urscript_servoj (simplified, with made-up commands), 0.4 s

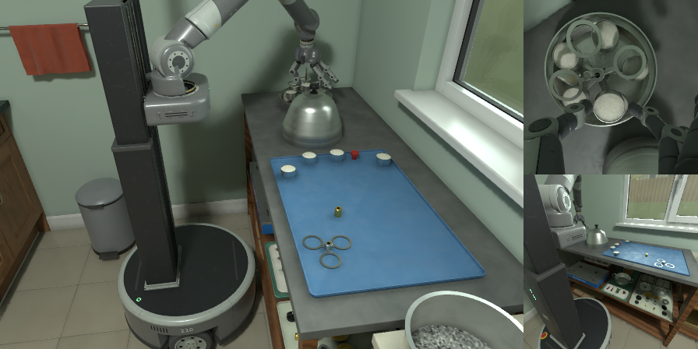R joints -22 50 21 81 -30 50 65, 611 415 909, 9 15 -98, 85 -53 0, 57, tips 0 -42 176, 30 125 157, 0 39 178, -30 119 162. Torso joints 780. Base. Camera 178 -1257 1508, 11 84 -54, 99 -14 -2
servoj([-0.3799, 0.8674, 0.3671, 1.4133, -0.5303, 0.8726, 1.1422])
rq_move(159)
set_thumb([0.000, -0.042, 0.176])
set_index([0.030, 0.125, 0.157])
set_middle([0.000, 0.039, 0.178])
set_ring([-0.030, 0.119, 0.162])
set_torso([0.780])
set_base([0.000, 0.000, 0.0000])

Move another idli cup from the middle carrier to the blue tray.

servoj([-0.3806, 0.8706, 0.3648, 1.4173, -0.5292, 0.8627, 1.1468])
rq_move(199)
set_thumb([0.000, -0.034, 0.176])
set_index([0.030, 0.124, 0.157])
set_middle([0.000, 0.032, 0.178])
set_ring([-0.030, 0.124, 0.157])
set_base([0.000, 0.000, 0.0003])
